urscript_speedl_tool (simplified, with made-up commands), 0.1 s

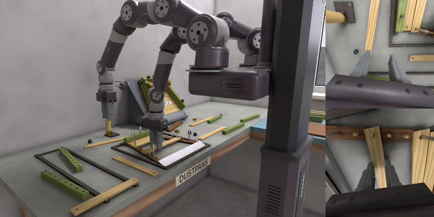R -29 362 956, 0 100 0, -76 0 66, 26. L -251 248 1019, 0 100 1, 62 1 -79, 44. Base. Camera 388, 0 20 98, 100 0 0

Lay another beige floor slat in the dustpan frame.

right: speedl(in_tool([0.003, 0.000, 0.002, 0.00, 0.00, 0.00]), a=5)
right: rq_move(149)
left: speedl(in_tool([0.000, 0.000, 0.000, 0.00, 0.00, 0.00]), a=5)
left: rq_move(136)
set_base([0.000, 0.000, 0.00])
